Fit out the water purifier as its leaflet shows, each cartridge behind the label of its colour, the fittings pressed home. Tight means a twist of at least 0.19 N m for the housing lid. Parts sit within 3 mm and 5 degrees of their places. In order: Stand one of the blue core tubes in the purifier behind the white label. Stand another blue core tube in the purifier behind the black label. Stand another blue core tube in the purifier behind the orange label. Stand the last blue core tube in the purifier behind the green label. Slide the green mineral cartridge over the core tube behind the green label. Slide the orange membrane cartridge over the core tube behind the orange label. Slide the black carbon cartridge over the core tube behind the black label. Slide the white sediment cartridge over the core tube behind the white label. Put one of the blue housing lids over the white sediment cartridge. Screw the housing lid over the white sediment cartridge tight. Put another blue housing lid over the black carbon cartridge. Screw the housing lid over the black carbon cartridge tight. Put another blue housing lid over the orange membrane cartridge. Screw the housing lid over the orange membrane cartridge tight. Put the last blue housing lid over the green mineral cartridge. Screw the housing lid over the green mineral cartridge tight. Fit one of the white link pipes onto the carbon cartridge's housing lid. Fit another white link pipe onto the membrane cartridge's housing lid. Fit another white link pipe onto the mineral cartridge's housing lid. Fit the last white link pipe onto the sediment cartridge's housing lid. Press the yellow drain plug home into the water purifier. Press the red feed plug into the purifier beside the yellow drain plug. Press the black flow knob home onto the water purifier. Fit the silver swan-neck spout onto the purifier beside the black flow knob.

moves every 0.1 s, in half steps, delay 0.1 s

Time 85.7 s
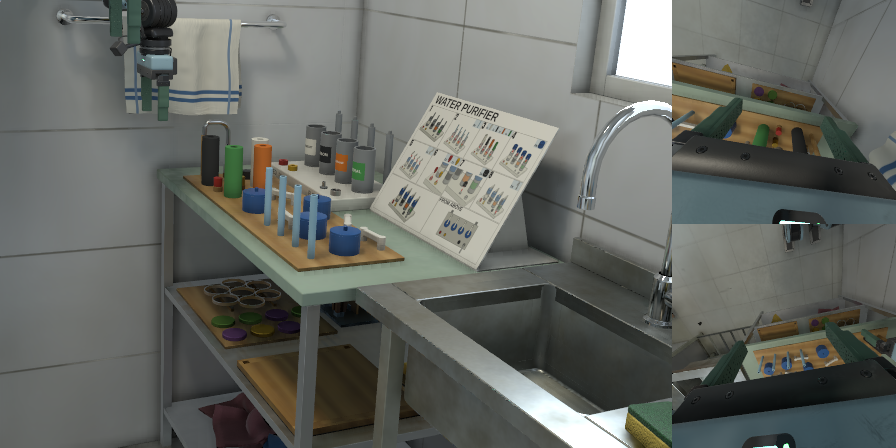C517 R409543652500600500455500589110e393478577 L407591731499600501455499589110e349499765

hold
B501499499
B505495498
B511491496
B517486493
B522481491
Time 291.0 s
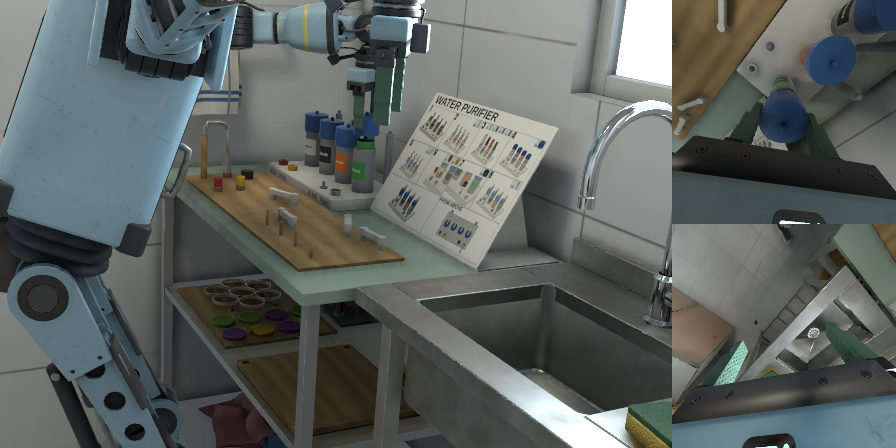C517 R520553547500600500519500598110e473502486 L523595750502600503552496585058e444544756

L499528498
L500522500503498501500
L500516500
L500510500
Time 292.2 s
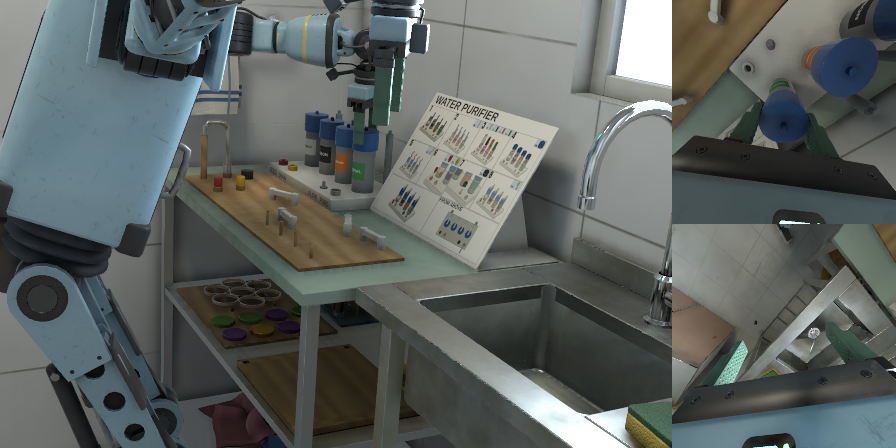C517 R520553547500600500519500598110e473502486 L523602750499600502548499588058e446546755

hold
hold
hold
L503506501496544501500
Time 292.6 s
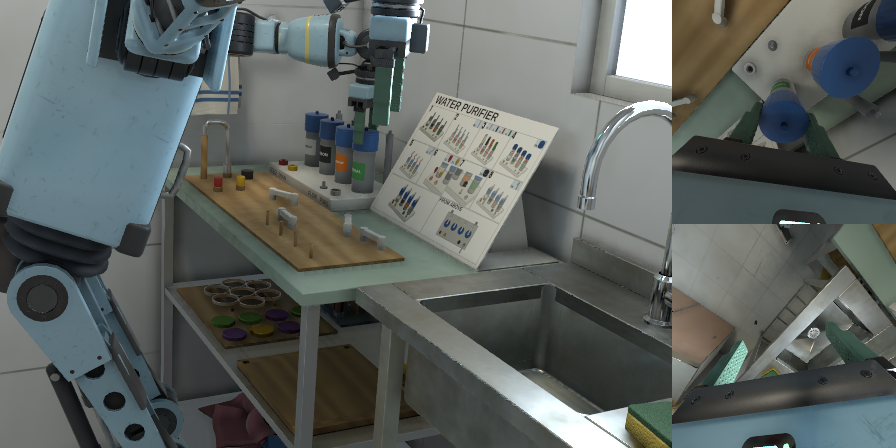C517 R520553547500600500519500598110e473502486 L523602750499600501548499588058e446546754

L503506501496588501500
L503506501499606503500
L502506499499608503500
L502506499499608503500
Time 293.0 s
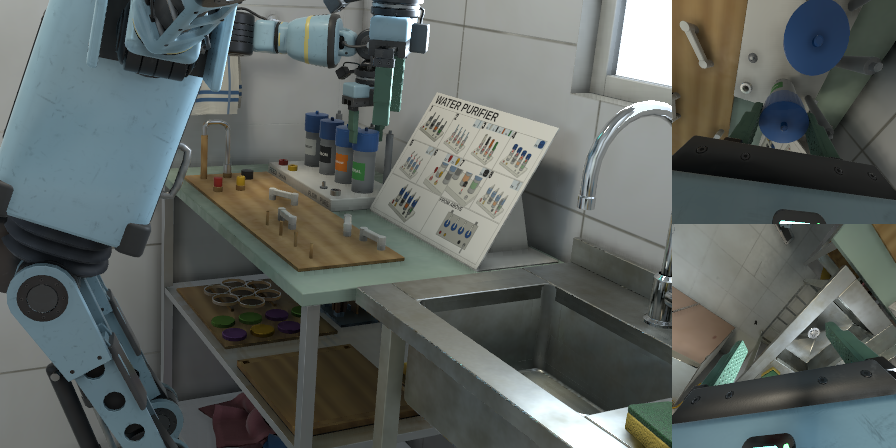C517 R520553547500600500519500598110e473502486 L523602751500600501594500535058e446546755

L502506499499608503500
L502506499499608503500e504492501
L502506499499608503500
L502506499501610502500
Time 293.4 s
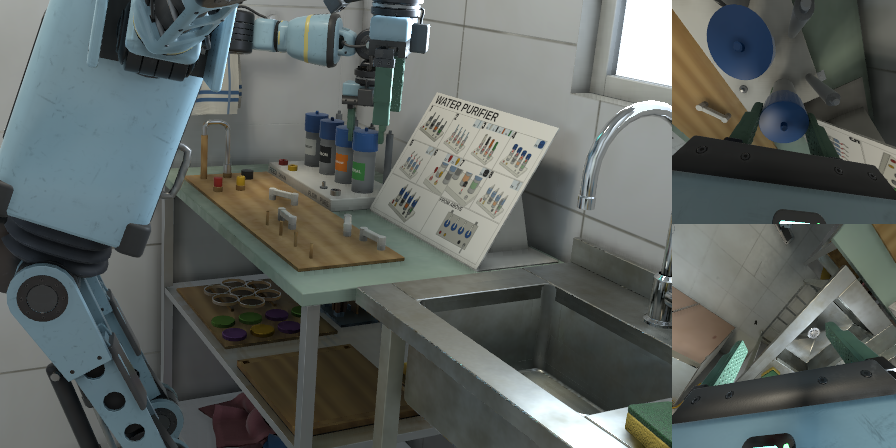C517 R520553547500600500519500598110e473502486 L523602750500600500590500457058e446545755

L502506499501610502500
L502506499501608502500
L502506499501608502500
L500506500501608502500
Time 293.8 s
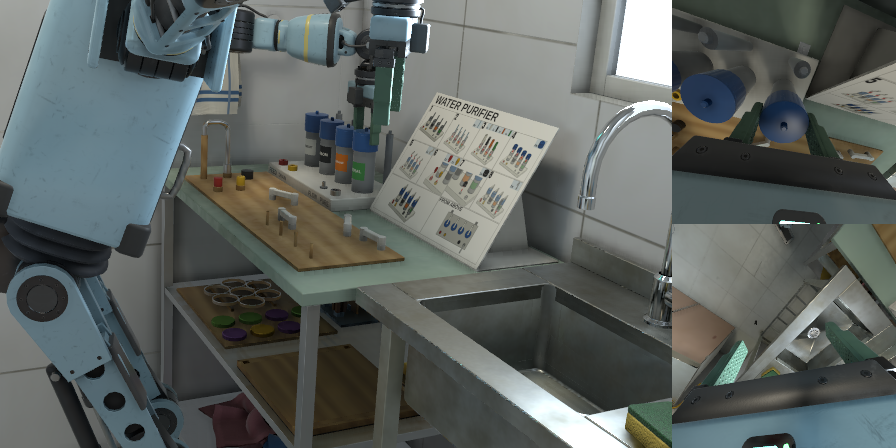C517 R520553547500600500519500598110e473502486 L523603750500600499531499405058e446545755

L500506500503608501500
L500506500503608501500
L500506500503608501500e504492499
L500506500502608499500
